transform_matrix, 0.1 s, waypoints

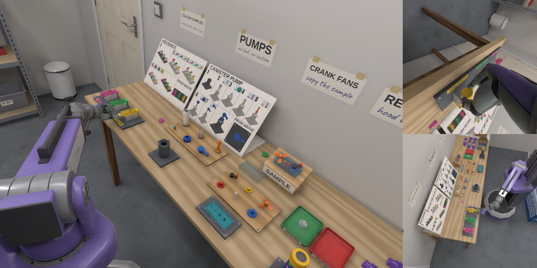R 588 384 44, 80 -49 -34, 36 86 -36, 6, tips 15 29 122, 15 67 123, 7 33 70, -8 28 64, -17 32 57. Base. Camera -45 -410 745, 69 35 -63, 52 -85 10
matrix: -0.469 0.365 0.805 0.588 -0.169 0.857 -0.487 0.384 -0.867 -0.364 -0.340 0.044; gripper: 0.006; thumb: 0.015 0.029 0.122; index: 0.015 0.067 0.123; middle: 0.007 0.033 0.070; ring: -0.008 0.028 0.064; little: -0.017 0.032 0.057
base: 0.000 0.000 0.000

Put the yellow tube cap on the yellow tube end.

matrix: -0.553 0.328 0.765 0.589 -0.145 0.867 -0.476 0.384 -0.820 -0.374 -0.433 0.048; gripper: 0.000; thumb: 0.016 0.038 0.119; index: 0.017 0.056 0.121; middle: 0.007 0.032 0.070; ring: -0.009 0.029 0.063; little: -0.016 0.032 0.057
